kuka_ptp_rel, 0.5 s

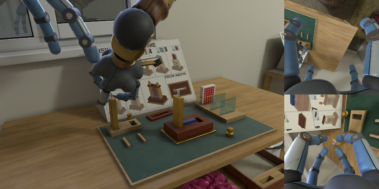R joints 47 56 -141 93 -5 -77 -4, 603 -281 910, 65 -34 -68, -8 86 -51, 41, tips 0 -31 179, 30 0 179, 0 30 179, -30 0 179. L joints 42 36 -96 109 40 -97 9, 501 -2 1067, -2 -9 -100, -56 82 -7, 195, tips 0 110 179, 110 0 179, 0 -110 179, -110 0 179. Torso joints 682. Base. Camera 141 157 1127, 58 -74 -35, -80 -60 -5

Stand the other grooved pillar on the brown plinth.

R: PTP_REL {A1 -0.88, A2 -5.40, A3 0.81, A4 -9.19, A5 -3.11, A6 4.24, A7 -0.37}
R: GRIP(41.0)
L: PTP_REL {A1 -0.03, A2 0.02, A3 0.05, A4 -0.07, A5 0.04, A6 0.02, A7 -0.04}
